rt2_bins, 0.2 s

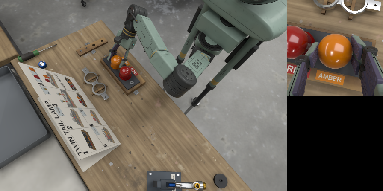R 571 -275 939, 55 6 -84, 11 -99 0, 54. Camera 917 151 1714, -37 -23 -90, -71 69 11

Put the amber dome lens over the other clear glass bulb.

0 128 128 125 128 128 128 161
